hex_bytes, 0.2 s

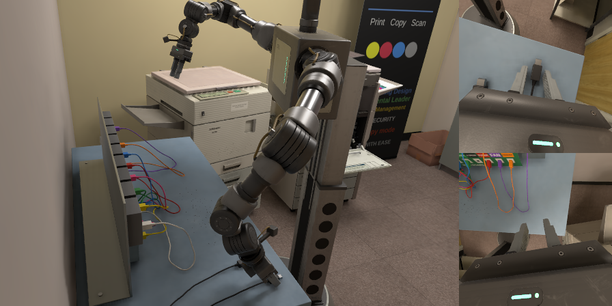R -222 402 1639, -27 94 -20, -59 0 80, 32. L 170 774 810, 51 82 24, 42 0 -91, 32. Base. Camera 789, 3 43 90, 100 -6 0

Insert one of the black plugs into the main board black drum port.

800800800800800800B63803804808800800800FF0800800800
